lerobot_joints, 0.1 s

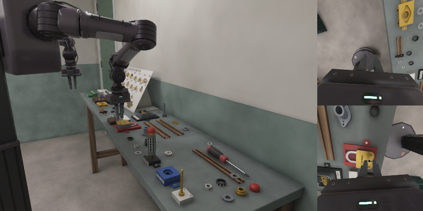R joints 82 34 -109 108 -69 -14 81, 387 -117 74, 0 0 -100, -99 14 0, 14. L joints 96 80 -106 117 -80 -4 -4, 381 362 171, 0 0 -100, 77 -64 0, 18. Torso joints 851. Base. Camera -245 -999 411, 70 67 -26, 69 -72 -1
{"right_j1.pos": 82.0, "right_j2.pos": 34.5, "right_j3.pos": -109.1, "right_j4.pos": 108.5, "right_j5.pos": -69.4, "right_j6.pos": -13.7, "right_j7.pos": 80.8, "right_grip.pos": 13, "left_j1.pos": 96.2, "left_j2.pos": 80.1, "left_j3.pos": -106.0, "left_j4.pos": 116.7, "left_j5.pos": -80.4, "left_j6.pos": -3.7, "left_j7.pos": -3.8, "left_grip.pos": 17, "t1.pos": 850.8, "forward.pos": 0.0, "left.pos": 0.0, "turn_left.pos": 0.0}

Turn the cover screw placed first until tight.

{"right_j1.pos": 84.4, "right_j2.pos": 33.1, "right_j3.pos": -112.3, "right_j4.pos": 108.7, "right_j5.pos": -67.1, "right_j6.pos": -12.9, "right_j7.pos": 58.1, "right_grip.pos": 13, "left_j1.pos": 96.1, "left_j2.pos": 80.1, "left_j3.pos": -106.1, "left_j4.pos": 116.7, "left_j5.pos": -80.2, "left_j6.pos": -3.8, "left_j7.pos": -3.8, "left_grip.pos": 17, "t1.pos": 851.8, "forward.pos": 0.0, "left.pos": 0.0, "turn_left.pos": 0.0}
